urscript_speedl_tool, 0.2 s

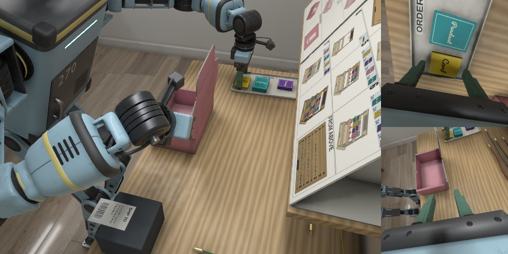R -43 482 519, 22 71 67, 95 -1 -31, 40. L 169 650 950, 1 100 0, -32 0 -95, 81. Base. Camera 682, -2 69 73, 100 3 0

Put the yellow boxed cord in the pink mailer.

speedl(in_tool([0.000, 0.000, 0.000, 0.00, 0.00, 0.00]), a=5) # right
rq_move(161) # right
speedl(in_tool([0.001, -0.002, 0.051, 0.00, 0.00, 0.00]), a=5) # left
rq_move(76) # left
set_base([0.000, 0.000, 0.00])
